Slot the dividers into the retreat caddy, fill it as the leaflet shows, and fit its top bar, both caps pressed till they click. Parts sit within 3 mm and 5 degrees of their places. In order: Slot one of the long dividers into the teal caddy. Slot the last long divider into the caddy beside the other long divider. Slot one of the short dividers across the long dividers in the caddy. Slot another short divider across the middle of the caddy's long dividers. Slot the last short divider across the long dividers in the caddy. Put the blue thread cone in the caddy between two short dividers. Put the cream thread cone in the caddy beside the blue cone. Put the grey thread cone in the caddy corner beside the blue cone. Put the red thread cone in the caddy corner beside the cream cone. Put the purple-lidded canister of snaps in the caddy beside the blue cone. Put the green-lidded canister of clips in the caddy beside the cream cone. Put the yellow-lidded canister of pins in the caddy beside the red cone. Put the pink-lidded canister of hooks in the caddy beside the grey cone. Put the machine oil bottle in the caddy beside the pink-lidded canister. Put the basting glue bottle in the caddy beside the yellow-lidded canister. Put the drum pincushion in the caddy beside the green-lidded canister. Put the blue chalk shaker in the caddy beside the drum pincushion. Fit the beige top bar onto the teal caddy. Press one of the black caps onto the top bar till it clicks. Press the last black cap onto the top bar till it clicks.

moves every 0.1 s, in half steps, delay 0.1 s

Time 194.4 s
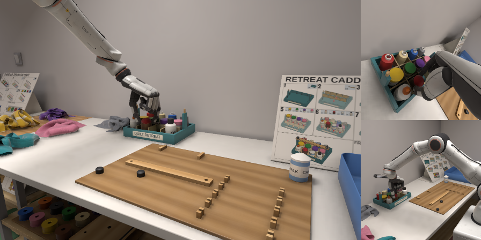C514 R464557486499600501600501502023t521535676i522595678m509564589r486561580l469560572e398443395

hold
R499502497t501509498i501492498
Rt500501500i500500501
Rt500499500i500501500
Rt500498500i500501500
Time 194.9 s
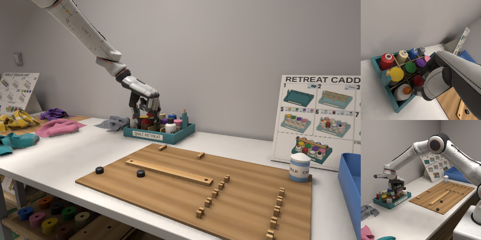C514 R464557486499600502600501502025t521534676i521597678m509564589r486561580l469560572e398443395

Rt500498500i500502500
R501496498t500501500i500499500
R499480497t500496500i500506500m500499502r500499501l500499501
R503460495t500495500i500508500m500499507r500499502l501497504
R516438485m500499508r500497509l502495506
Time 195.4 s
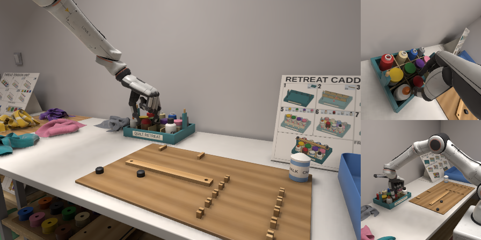C514 R464553486499600502600500502032t521530676i521602678m509563592r486560581l469559574e398441393

R532430469m500500509r500500507l501498505
R555442448m500499508r500499504l500499503
R572464434m500499507r500500503l500500502
R580484427499498502500l501500502
R578492428r500500503l501500502
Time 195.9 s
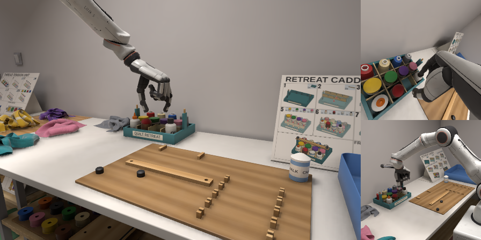C514 R479541472499600502600501503035t521527676i522606678m509562605r486558589l469556580e402433383

R579498424r500500503l501500502
R581502425499498497500r500500503l500500503
R581504425
R578502426r500499502l500500502
R578502426500500500500
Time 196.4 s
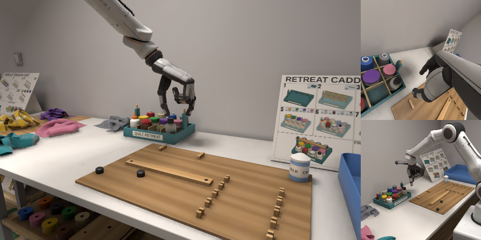C514 R501542452499600501600501505035t521527676i522606678m509562605r486558593l469556584e410430374

R578502428500498500500
R579502429
R580502427499498497500
R578502426
R578502426
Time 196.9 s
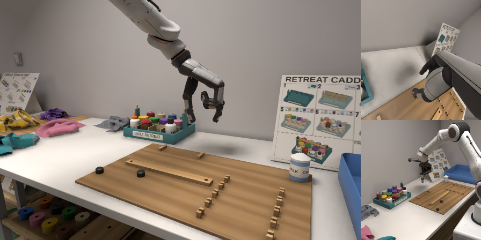C514 R523543433498600500600502507035t521527676i522606678m509562605r486557594l469555584e420432367

R581500425501500498500
R578502426501498498500
R578502426
R578502428
R578500426500498496500
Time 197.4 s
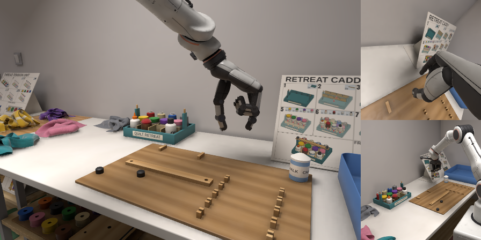C514 R545544413498600501600502508035t521527676i522606678m509562605r486557594l469555584e431437360

R578502428
R578502426
R578502426501500498500
R573500433501498498500
R567500436
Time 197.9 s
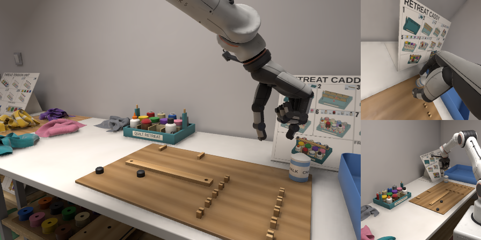C514 R567546393499600500599501510035t521527676i522606678m509562605r486557594l469555584e443447353

R549498452
R532498469
R515496487
R503498495
hold
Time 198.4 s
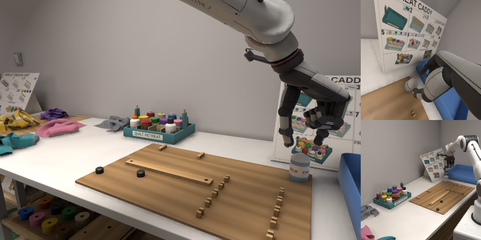C514 R575546386499600501599501511035t521527676i522606678m509562605r486557594l469555584e447453350

hold
hold
hold
R496498500
R496496500
R496496500
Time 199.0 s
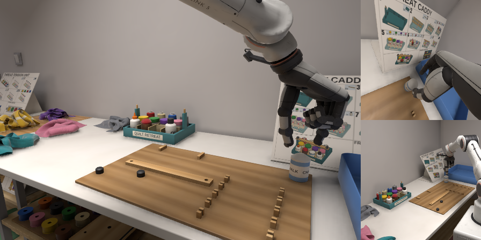C514 R575546386500600501599500510035t521527676i522606678m509562605r486557594l469555584e447453350

hold
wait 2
R498508499
R496522498
R496536500
R497540501
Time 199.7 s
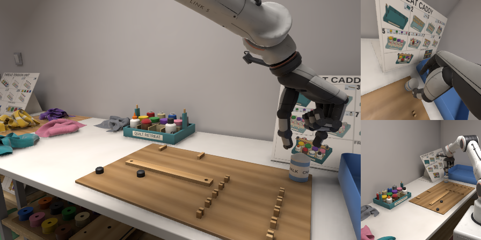C514 R575549386500600500599500510035t521527676i522606678m509562605r486557594l469555584e448454350

R498536499
R498524499t500503500i500498500
R496510498t500505500i500495500
R496504498
Rt500504500i500495500
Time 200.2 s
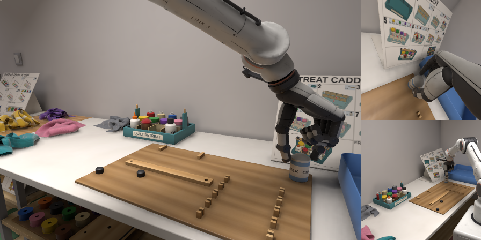C514 R575557386500600501599500510030t521531676i522603678m509562605r486557594l469555584e449456351

Rt500503500i500495500
Rt500503500
Rt500503500i499495500
Rt500499500i500499500
Rt501506499i501493499m499500499r500500498l501500499
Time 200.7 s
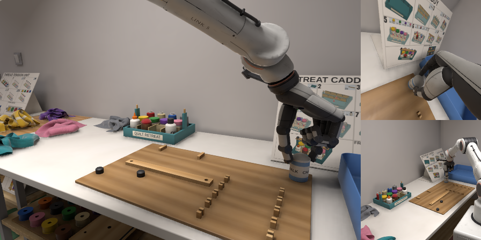C514 R575557386500600501599500510025t521534677i521598678m509562605r486557594l469555584e449456351

Rt501514497i502486496m500500495r500500496l501501496
Rt501519496i502482495r500500496
R498494499m500500495r500500496l501501496
R498478499t502519496i502483496m500500496r500500496l501501497
R494460504m500500496r500500496l501501497
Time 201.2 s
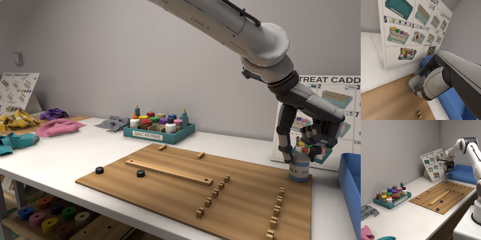C514 R575557386500600501599500510023t521535676i522595678m509562600r486557590l470557580e449456351

R472446522m500500496r500501496l500501497
R448446546m500500496r500501496l500501497
R430456565m500500496r500501496l500501497
R422468572m500500496r499501496l500501497
R416474576499498502500
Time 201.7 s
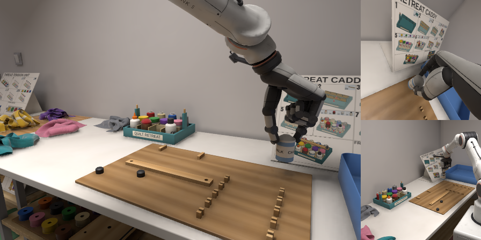C514 R566546395501600501599499510022t521535676i522596678m509562593r486558583l470558575e441446353

R416476576t501518496m500501497r499502498l500501498
R419478575
R415478578501498503500
R415478578m500501500r500502499
R416480576499498502500
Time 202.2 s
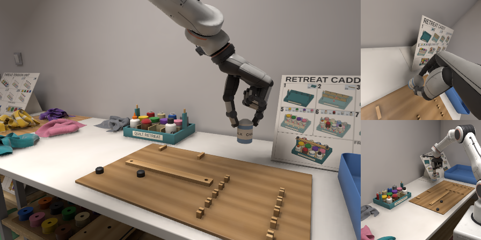C514 R544540415501600501599499511023t521535676i522596678m509563589r486560580l469560572e428435360

R416480576
R416480576499498502500
R416480576
R418480577501498503500
R419480575
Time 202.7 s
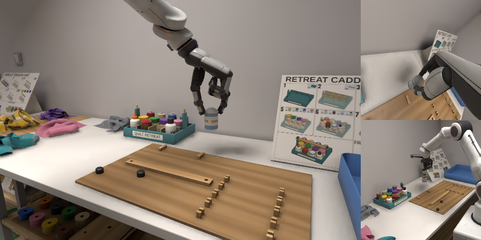C514 R520535438501600500599499513023t521535676i522596678m509564589r486561580l469560572e415428367

R420478573
R416478576499498502500
R419480575
R419484575
R419488575502498501500
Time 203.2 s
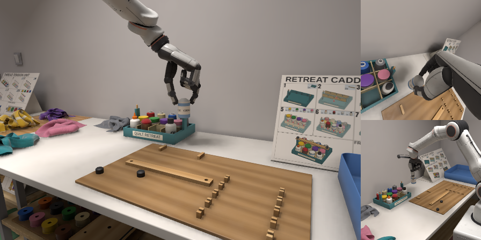C514 R498529459500600500599500513023t521535676i522596678m509564589r486561580l469560572e406428374

R419498575502496501500
R423516570
R435544560
R453562544
R475558521
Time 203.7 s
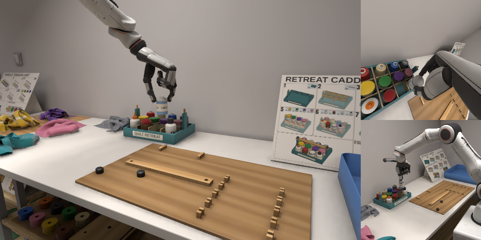C514 R479535477500600500599500515023t521535676i522596678m509564589r486561580l469560572e401433383

R490542508
R498520499
hold
hold
hold
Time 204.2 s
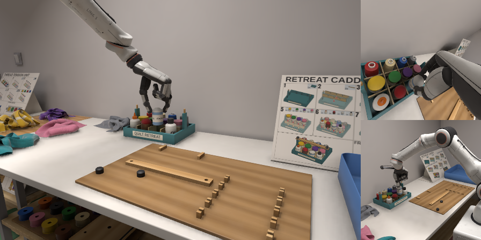C514 R476543480500600501599500515023t521535676i522596678m509564589r486561580l469560572e402435385

hold
hold
R502498496
hold
R502498496
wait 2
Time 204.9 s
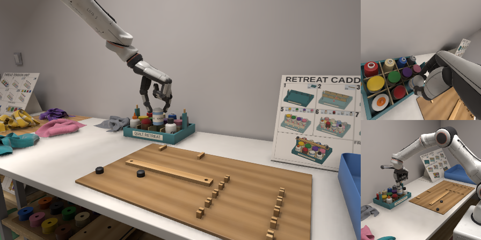C514 R477543479500600501599500515023t521535676i522596678m509564589r486561580l469560572e402435385

hold
R499510497
R499522497
R499538497
R501544498501500503500
R499544497
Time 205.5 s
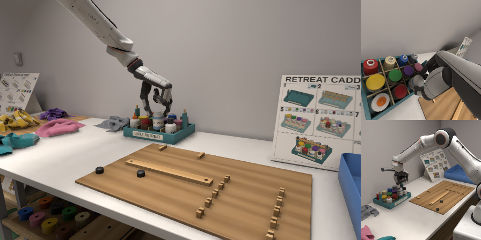C514 R477549479499600501599501515023t521535676i522596678m509564589r486561580l469560572e402437387

R501530498
R499522497
R499514497
R498506499
hold
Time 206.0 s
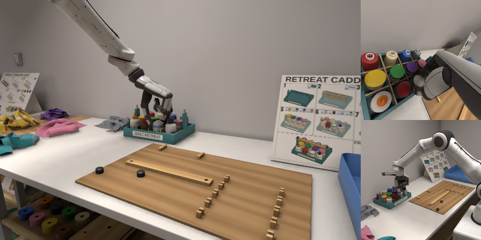C514 R477557479498600501599501515023t521535676i522596678m509564589r486561580l469560572e404440389

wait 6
R498502499t501509498i501491498
Rt501500500i500499500
R499502497t500499500i500501500
Rt500499500i500502500
Rt500498500i500502500
R501494498t500497500i500502500
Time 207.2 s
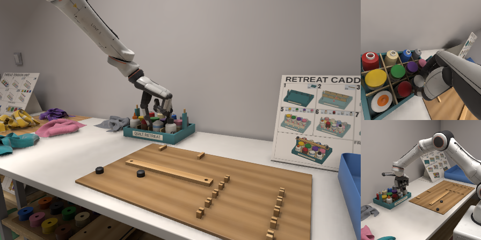C514 R476557479499600501599501515027t521533677i521598678m509564589r486561580l469560572e404440389

R501482498t500495500i500505500m500499506r500497504l501498504
R499468497t500498500i500504500m500499508r500496505l500498505
R501450489t500495500i500507500m500500508r500498508l501497508
R502438477m499500508r500499505
R507448457m499499507l500500504
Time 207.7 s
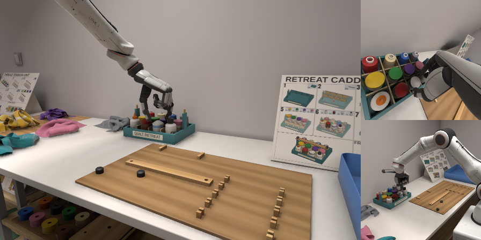C514 R477547477499600501599501515036t521527677i521606678m509563599r486558588l469556580e403435385

R506466443m500499506r500500503l500500502
R506478450m500500503r500500503l500500502
R504484467m500500502r500500503l501499503
R502494486r500500503
R501498494r500500503
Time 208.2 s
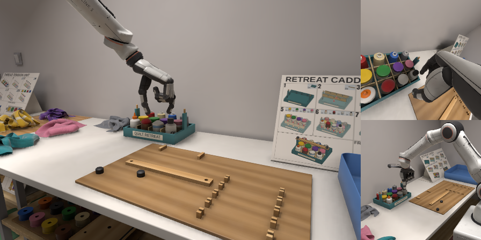C514 R478542467499600502599501515038t521526677i521608678m509562605r486557592l469556584e401428378

hold
hold
Rt500498500i500502500
Rt500490502i499512502
Rt500476502i500524502
Rt500466499i500534498
